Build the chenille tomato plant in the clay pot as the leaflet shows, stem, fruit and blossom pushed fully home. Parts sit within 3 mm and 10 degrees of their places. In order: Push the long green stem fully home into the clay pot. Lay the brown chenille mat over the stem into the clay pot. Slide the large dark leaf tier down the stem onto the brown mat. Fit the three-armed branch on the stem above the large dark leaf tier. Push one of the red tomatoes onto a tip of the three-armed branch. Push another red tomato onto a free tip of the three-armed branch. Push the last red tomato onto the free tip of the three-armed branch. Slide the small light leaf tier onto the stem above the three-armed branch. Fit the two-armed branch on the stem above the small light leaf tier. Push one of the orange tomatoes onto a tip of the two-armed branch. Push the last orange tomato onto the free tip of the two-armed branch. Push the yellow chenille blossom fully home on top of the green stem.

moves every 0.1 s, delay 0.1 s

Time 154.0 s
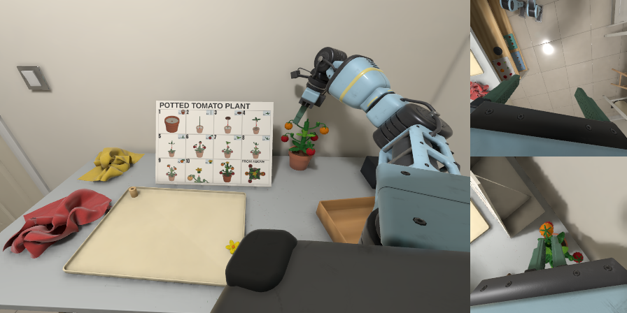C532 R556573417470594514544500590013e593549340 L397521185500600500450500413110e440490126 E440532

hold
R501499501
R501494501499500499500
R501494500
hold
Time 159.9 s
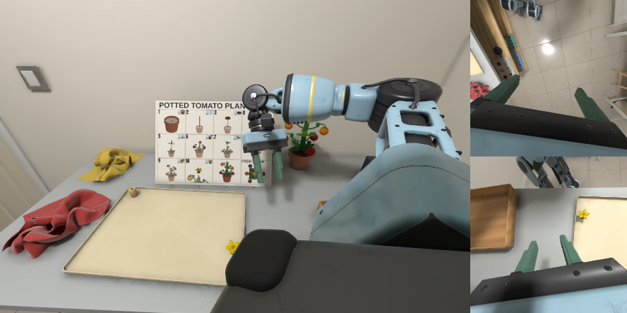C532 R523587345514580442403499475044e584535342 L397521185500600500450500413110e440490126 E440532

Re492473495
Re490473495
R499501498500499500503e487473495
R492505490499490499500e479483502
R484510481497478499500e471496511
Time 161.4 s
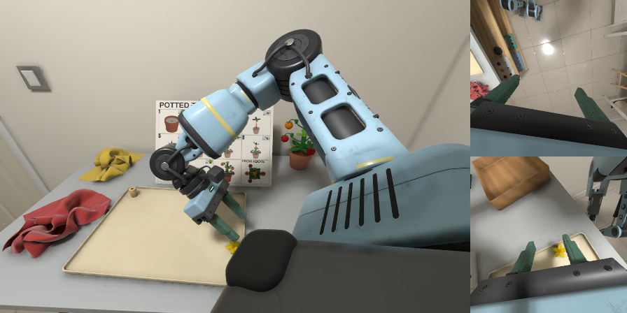C532 R502602318568571479471499404054e527519345 L397521185500600500450500413110e440490126 E440532

R497511497e499516506
hold
hold
hold
hold
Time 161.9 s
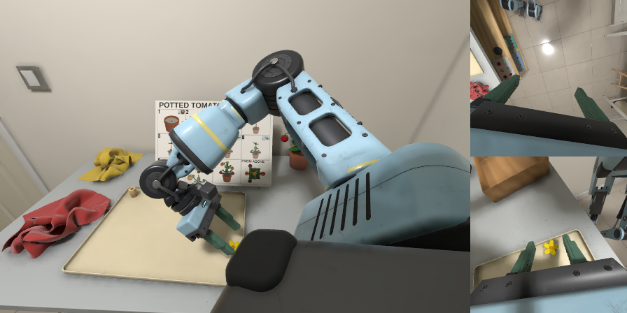C532 R500606315568571482475500403054e523526347 L397521185500600500450500413110e440490126 E440532

R500504501
R501510501500500500495
R501517501500501500500e498514504
R501520501e499521506
R500518500e499518505
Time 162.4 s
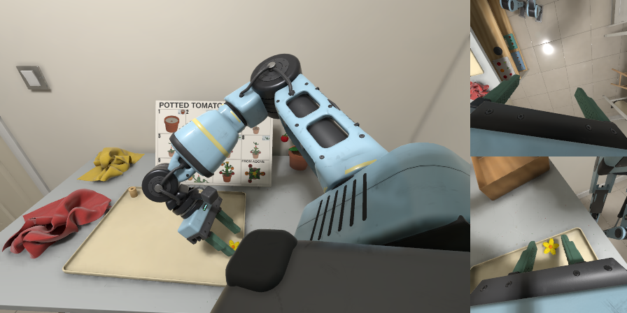C532 R500610316568571482474500403049e523529348 L397521185500600500450500413110e440490126 E440532

R500512500e498509502
R500506500
hold
hold
hold
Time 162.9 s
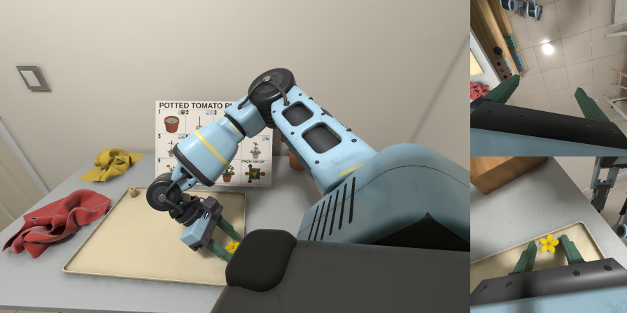C532 R500616316568571481474500403049e522534349 L397521185500600500450500413110e440490126 E440532

R500500500500500500460
R500500500500500500460
R500500500500500500460
R500500500500500500490
R500500500500500500490
R500500500500500500490
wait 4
R500494500
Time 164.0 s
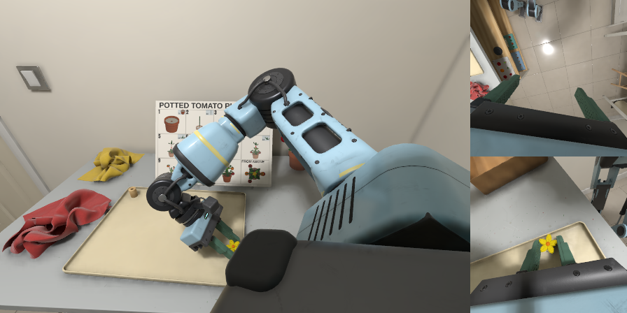C532 R500616316568571481474500403032e522534349 L397521185500600500450500413110e440490126 E440532

R501486501500501500500
R503478505500504500500
R506474509500509500500
R509476511499518500500
R510482512499527499500
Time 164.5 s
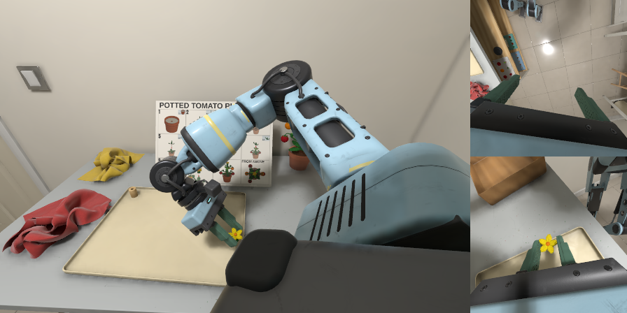C532 R502606318566571475464499407032e529530350 L397521185500600500450500413110e440490126 E440532

R510486514500531499500
R510486514500532499500
R509486514500532500500
R509487514499532500500
R510487514499532499500
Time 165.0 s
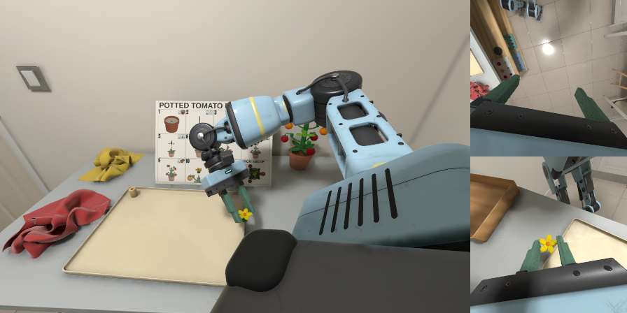C532 R507599325544570444422499438032e555534352 L397521185500600500450500413110e440490126 E440532

R510487514499532499500
R510487515500531500500
R510488515500531500500
R509489516499532499500
R509490516499532499500e527549479
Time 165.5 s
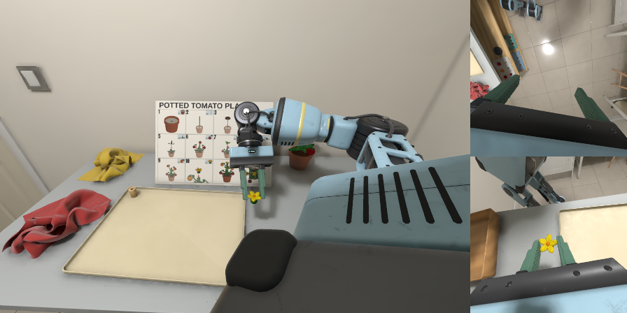C532 R512591334500569428400499499032e581556346 L397521185500600500450500413110e440490126 E440532

R510490516499532500500e522541478
R512489517500532500500e520534477
R513489520501530499500e520520479
R515489524502529498500e518510482
R521487532505527496500e517498486
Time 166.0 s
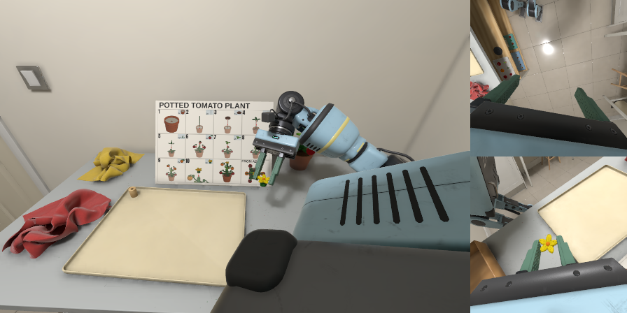C532 R519585345461569439416500555032e594577334 L397521185500600500450500413110e440490126 E440532

R527486540507524494500e517486490
R531490544507522492500e515478494
R532493546507522491500e512477496
R531492546507522490500e508479498
R531490545506522490500e504480501
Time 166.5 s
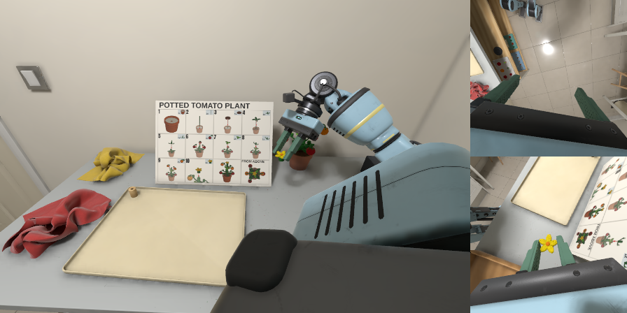C532 R535579367449580469449501586032e603570329 L397521185500600500450500413110e440490126 E440532

R530487545503521494500e500483504
R530484545501520499500
R529481544499518505500
R528479543499517509500
R526477543499517511500
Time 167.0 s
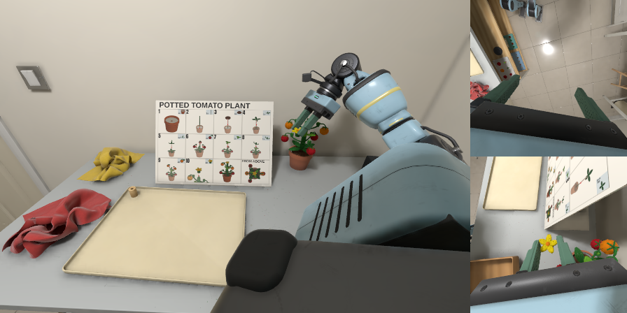C532 R551570391443582490485501599032e602563331 L397521185500600500450500413110e440490126 E440532

R525475542500517511500
R523477539501515510500
R520482534501513508500
R513495522501507504500
R506506511
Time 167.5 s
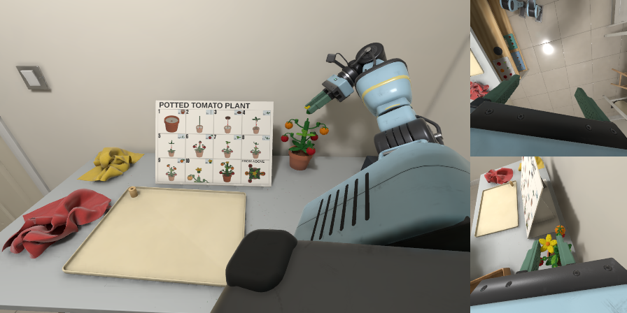C532 R564559411429570508512501599032e594556338 L397521185500600500450500413110e440490126 E440532

hold
R500502501
hold
hold
R499504500
R499508500
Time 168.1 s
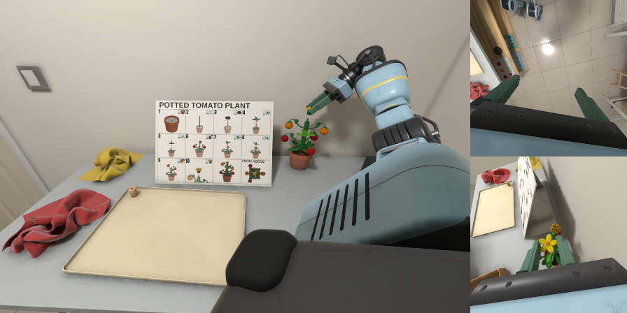C532 R566561413429570509512500599032e593555339 L397521185500600500450500413110e440490126 E440532

R500511500
R500511500
R500510500
R500509500
R500508500
